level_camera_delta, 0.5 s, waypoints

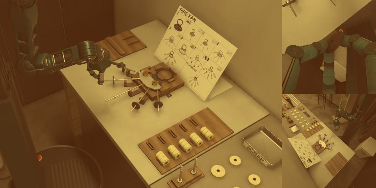R -173 1124 1210, -13 97 20, -67 6 -74, 14, tips 0 -11 153, 23 14 153, -7 4 153. Base. Camera 1324, 1 71 70, 100 -1 0

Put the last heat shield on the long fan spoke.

R504649501500501501486t500511494i499499500m507496497 B502500500
